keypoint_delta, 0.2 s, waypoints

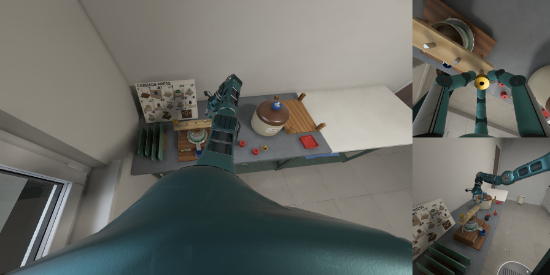R 53 659 520, -1 100 0, 99 1 16, 28, tips 0 -21 153, 19 11 153, -20 12 153. Base. Camera 913, 0 87 50, 100 0 0

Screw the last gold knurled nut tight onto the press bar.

R500499501517500502483500498t500506496i491495495m512493494 B500500500
